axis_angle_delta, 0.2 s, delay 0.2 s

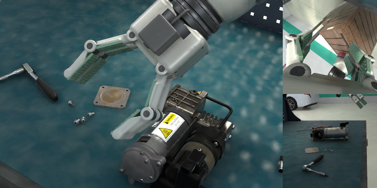R 517 312 237, -75 -14 -64, 50 -76 -42, 86. Camera 475 -115 576, 17 78 -61, 98 -19 3

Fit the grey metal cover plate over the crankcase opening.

position: -0.6 8.7 -3.1; rotation: 0.00 -0.28 0.96 37.8
